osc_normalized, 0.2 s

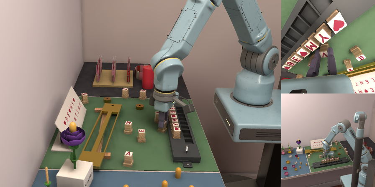R 448 275 34, 1 0 -100, 47 88 1, 18. Camera 559 1168 540, -4 -91 -41, -100 2 4

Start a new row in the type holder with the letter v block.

[-0.001, 0.001, 0.068, 0.000, 0.000, 0.000, 0.69]
